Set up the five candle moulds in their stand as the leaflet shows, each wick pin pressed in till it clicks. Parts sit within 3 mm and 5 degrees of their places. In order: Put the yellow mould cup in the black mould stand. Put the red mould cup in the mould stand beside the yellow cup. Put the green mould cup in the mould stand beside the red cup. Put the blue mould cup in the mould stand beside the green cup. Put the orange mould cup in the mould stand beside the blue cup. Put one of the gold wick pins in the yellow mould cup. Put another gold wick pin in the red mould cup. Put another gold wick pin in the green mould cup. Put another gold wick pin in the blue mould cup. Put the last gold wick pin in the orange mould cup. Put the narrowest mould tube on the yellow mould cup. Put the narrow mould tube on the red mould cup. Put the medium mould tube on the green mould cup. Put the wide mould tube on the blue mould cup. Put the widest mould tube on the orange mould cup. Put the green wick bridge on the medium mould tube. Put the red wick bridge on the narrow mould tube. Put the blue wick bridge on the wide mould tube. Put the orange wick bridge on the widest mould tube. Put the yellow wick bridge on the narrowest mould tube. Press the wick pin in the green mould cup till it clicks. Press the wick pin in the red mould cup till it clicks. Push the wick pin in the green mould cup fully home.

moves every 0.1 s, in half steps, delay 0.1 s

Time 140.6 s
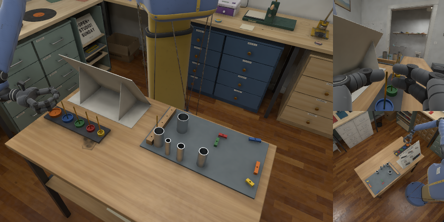C544 R381677452599500485485500401015t500481659i515518660m485518660e339584546

R539426479501506510500e499520534
R539442479501508510500e507548553
R539450481501508510500e516558561
R543450482502510512500e514552562
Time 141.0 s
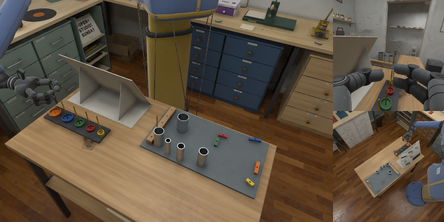C544 R388663447597510479479499402017t500480659i515519660m485519660e339589558

R558444472504516517500e518552573
R573442466503522521500e528566575
R584444465503524521500e534570559
R590450466503524521500
